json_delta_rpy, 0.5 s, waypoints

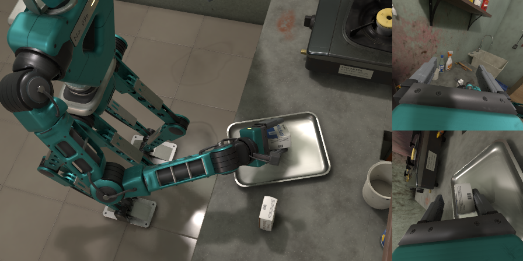R 580 -41 71, 49 70 -52, 32 -69 -65, 69. L 434 71 487, 69 -72 -7, -72 -69 1, 94. Camera 663 -645 1271, -22 42 -88, 95 29 -10

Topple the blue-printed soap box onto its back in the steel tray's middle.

{"right": {"position": {"x": 0.0, "y": 0.4, "z": 0.0}, "rotation": {"roll": 0.0, "pitch": 0.1, "yaw": 0.0}, "grip": 1.00}}
